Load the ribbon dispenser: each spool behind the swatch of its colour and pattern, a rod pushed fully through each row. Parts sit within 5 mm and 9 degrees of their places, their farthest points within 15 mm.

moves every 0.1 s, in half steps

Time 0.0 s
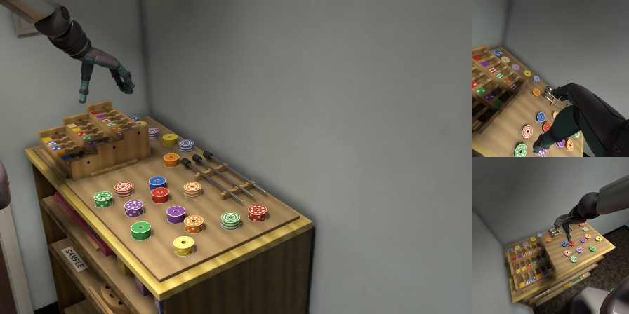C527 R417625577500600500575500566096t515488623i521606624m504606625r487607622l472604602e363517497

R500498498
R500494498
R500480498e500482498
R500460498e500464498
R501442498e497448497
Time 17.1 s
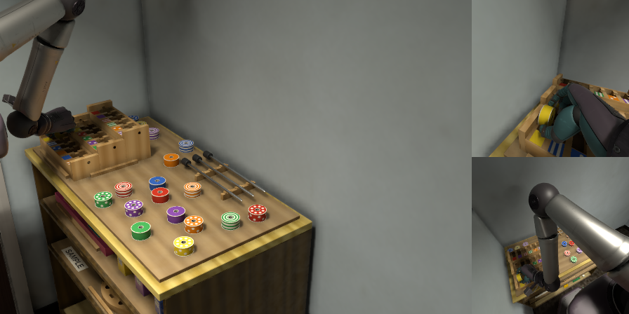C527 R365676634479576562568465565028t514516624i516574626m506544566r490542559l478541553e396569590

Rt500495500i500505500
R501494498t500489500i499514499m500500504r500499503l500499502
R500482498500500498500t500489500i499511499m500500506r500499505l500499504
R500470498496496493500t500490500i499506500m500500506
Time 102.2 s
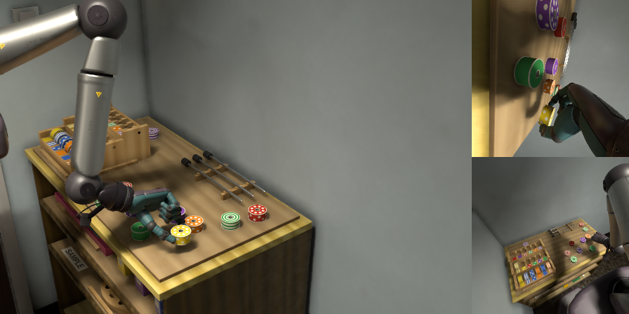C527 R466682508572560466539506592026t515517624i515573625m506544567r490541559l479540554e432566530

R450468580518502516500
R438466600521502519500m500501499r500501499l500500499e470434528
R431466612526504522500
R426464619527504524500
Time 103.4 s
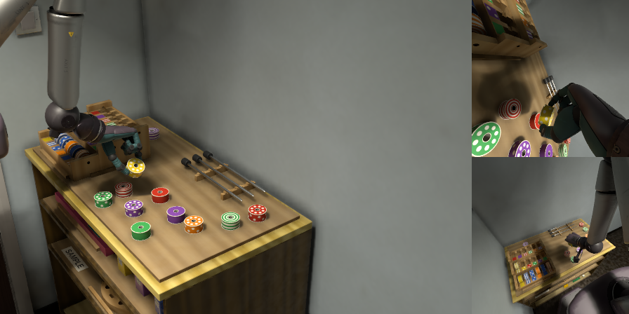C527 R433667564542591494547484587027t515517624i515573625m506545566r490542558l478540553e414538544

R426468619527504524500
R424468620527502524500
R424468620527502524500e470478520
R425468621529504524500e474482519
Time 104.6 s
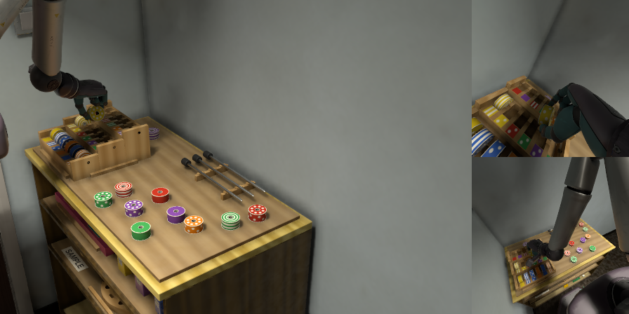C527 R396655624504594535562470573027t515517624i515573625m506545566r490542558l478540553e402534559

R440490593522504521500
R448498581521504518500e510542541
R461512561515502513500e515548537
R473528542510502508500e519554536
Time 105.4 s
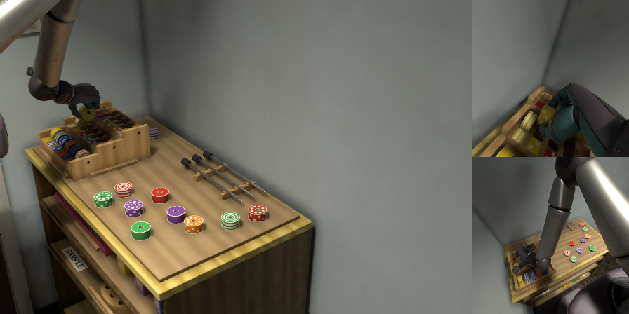C527 R386663639495588546566468568027t515517624i515573625m506545566r490542558l478540553e407549570

R499526496
hold
R501504498
hold
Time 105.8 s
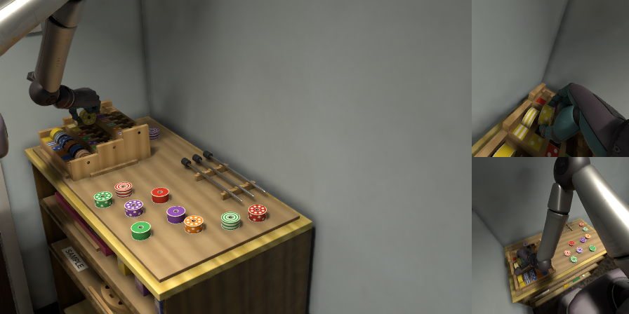C527 R387666639495588546566468568027t515517624i515573625m506545566r490542558l478540553e408553572

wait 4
R501498498
R501498496
hold
hold
hold
R500506498500502500500
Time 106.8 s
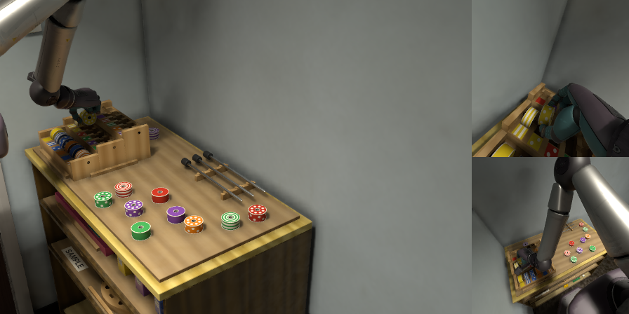C527 R387666639495588546566468568027t515517624i515573625m506545566r490542558l478540553e408553572

R499514496498504499500
R496516501
R495512503500502500500
R496512501507500504500
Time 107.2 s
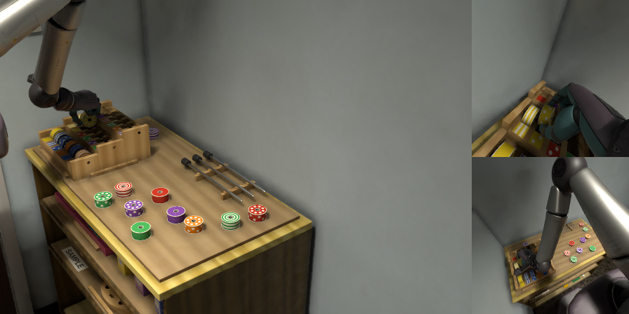C527 R387668639496589546567468567027t515517624i515573625m506545566r490542558l478540553e407555573

R502512493515500511500
R509512487523500517500
R510508483530500521500t501507499i500494499
R509504485525500519500
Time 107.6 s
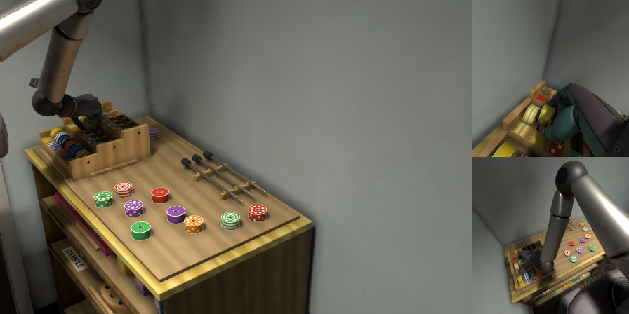C527 R387670639491585553569467565027t515517624i515573625m506545566r490542558l478540553e413561571

hold
hold
hold
hold
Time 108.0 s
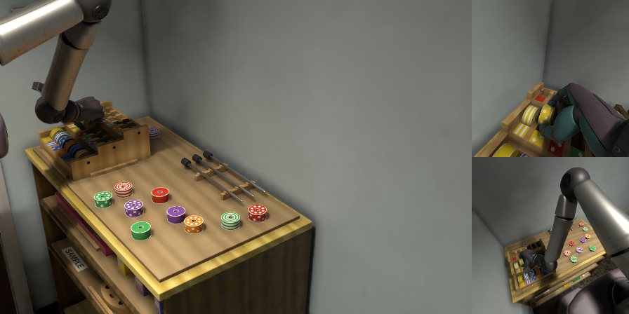C527 R388670638486579560571466562026t515518624i515574625m506545566r490542558l478540553e417565568

hold
Rt500503500i500497500
R500498498t500501500i500500501
R500496498t500498500i500502500
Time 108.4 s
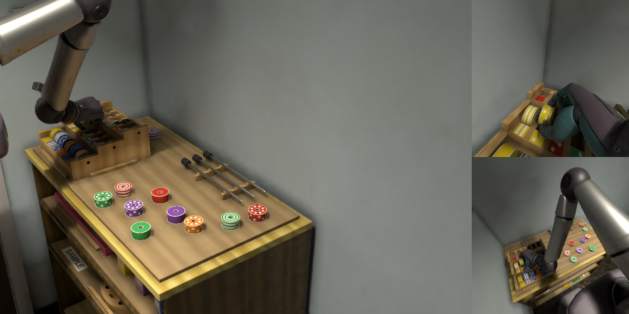C527 R387670638486579560571466562027t515517624i515574625m506545566r490542558l478540553e417565568

Rt500496500i500504500
R498494499t500489500i500511499m500500502r500500502l500500502
R497492497t500491500m500499505r500499504
R499480496t500495500i500507500m500500505r500499505
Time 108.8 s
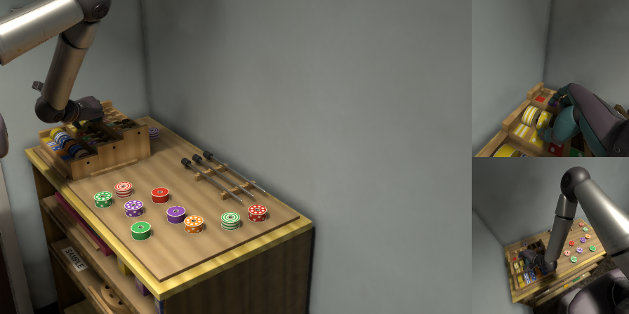C527 R387670638486579560571466562038t515510624i515582625m506544567r490542559l478540554e417564568

R500464498m500499505r500499504l500500502
R500444498r500499503
R501432498m500500502r500500502l500500502
R511438487496502499500m500500501r500500502
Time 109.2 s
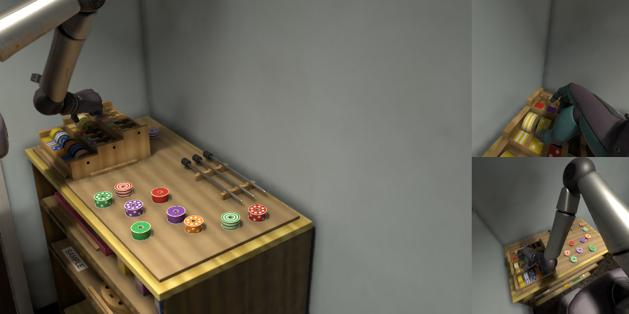C527 R387663638485579560571466562043t515507624i515586625m506543573r490540565l478540557e415557565

R529452474491504496500l500500502
R553470456482506492500m500500501l501499502
R576484442475506490500l501499502
R593494428468508487500
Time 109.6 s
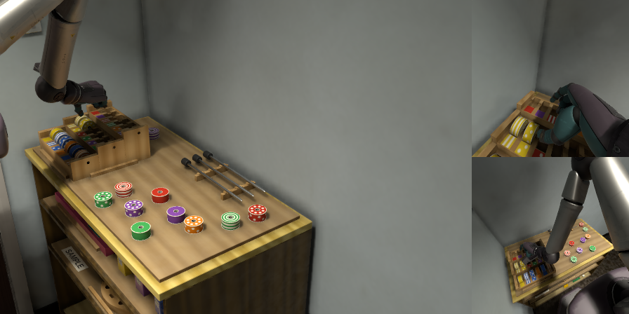C527 R394657632490584554571469563043t515507624i515586625m506544574r490540566l479539559e412546559

R604502419464510486500
R607508416463510484500
R608512414461510485500
R611514415461510485500
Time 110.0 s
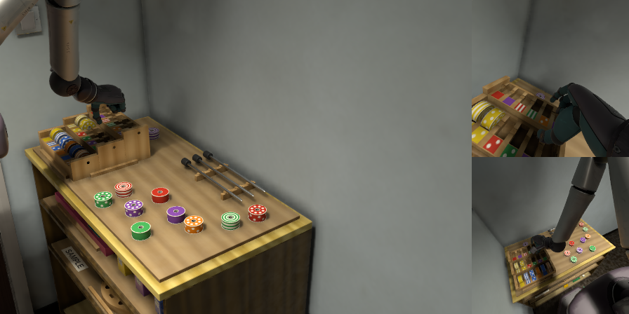C527 R411658619499593536573476564043t515507624i515586625m506544574r490540566l479539560e408536553

R611514415461510485500
R611516415463512484500e482478492
R609518415463512484500
R611520415461512485500
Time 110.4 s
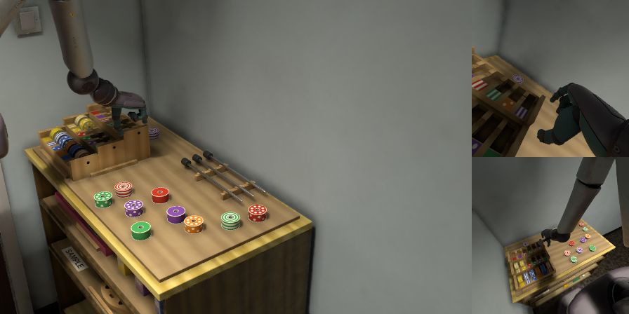C527 R430661605508598516575483564043t515507624i515586625m506544574r490540566l479539560e405532551

R609522415461510485500
R609522415461510483500
R609524415461510483500
R609524415461510485500
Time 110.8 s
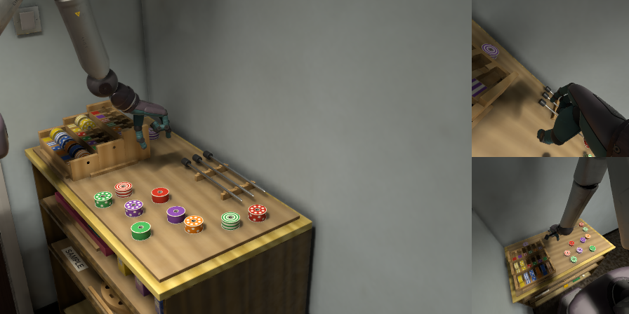C527 R448665591517598494577490563043t515507624i515586625m506544574r490540566l479539560e403532555

R609524417463510484500
R611524417463510484500
R609526417463510482500
R609526417461510483500
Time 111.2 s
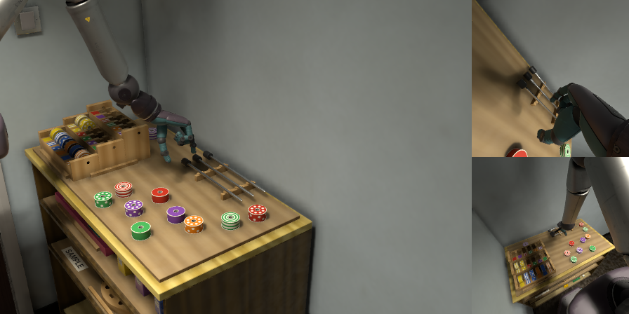C527 R466670577524593473580497560043t515507624i515586625m506544574r490540566l479539560e403539564

R609526417461510483500
R611526417461510483500
R611528415463510484500e504606573
R611528415463510484500e503622571
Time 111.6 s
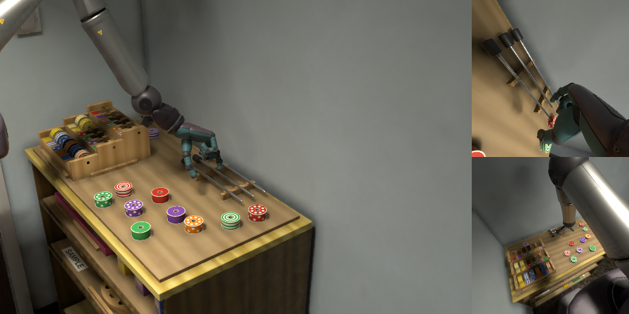C527 R481673565529585455583501556043t515507624i515586625m506544574r490540566l479539560e403552576

R609530415463510484500e497644573
R607530418463510482500e487668573
R602528421463510484500e481690564
R590526432468508485500
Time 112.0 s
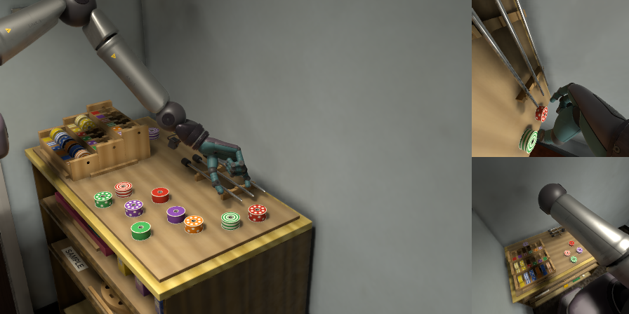C527 R501678548532569435587506549043t515507624i515586625m506544574r490540566l479539560e403576586

R577524444474506488500
R554524462481502490500
R535522475486500493500
Re484586496
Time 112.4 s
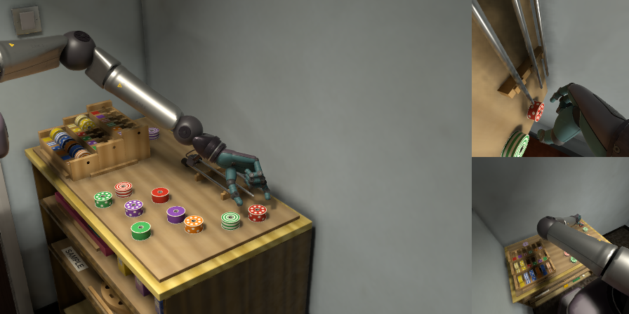C527 R512681541533559426589507546043t515507624i515586625m506544574r490540566l479539560e398604590

R509508494e491546496
Re499520496
hold
hold
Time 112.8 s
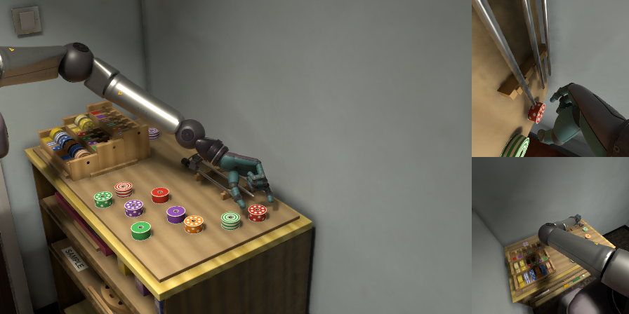C527 R513682540534557425589507546043t515507624i515586625m506544574r490540566l479539560e397609590

hold
hold
R497518497t500505500i500495500
R497536497
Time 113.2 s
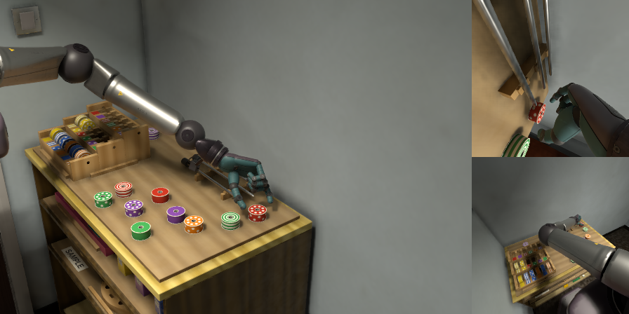C527 R513683540534557425589507546041t515508624i515585625m506544574r490540566l479539560e397610590

R495542497t500505500i500495500
R497534497t500504500i500495500
R498520499i500495500
Rt500503500i500495500
